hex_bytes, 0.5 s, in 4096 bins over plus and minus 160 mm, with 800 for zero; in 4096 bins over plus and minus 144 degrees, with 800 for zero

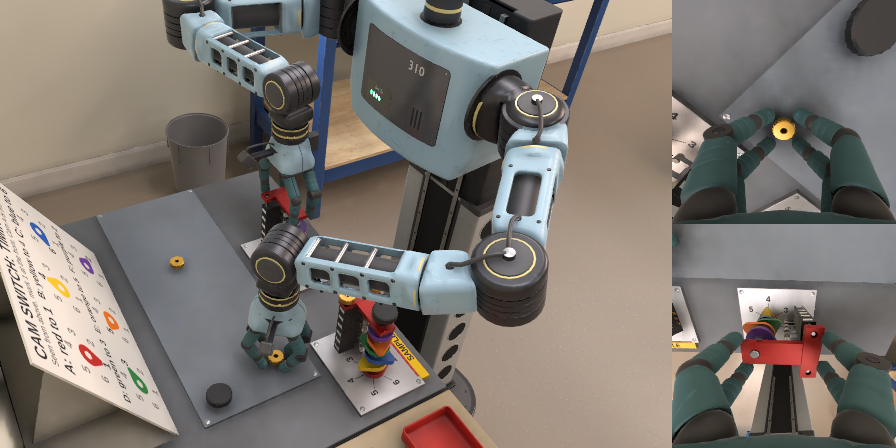R -18 741 912, 2 100 1, -55 0 83, 81, tips 19 -51 131, 19 47 132, -19 45 131, -19 -44 132. L -18 863 670, 0 100 1, -99 0 16, 18, tips 19 17 132, 19 -17 131, -19 -17 131, -19 17 132. Camera 887, 6 65 75, 100 -9 0

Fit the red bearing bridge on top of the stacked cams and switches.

8037F7877800800800684800800800800800800800800800800800800800800800800800800D74800800800800800800800800800800800800
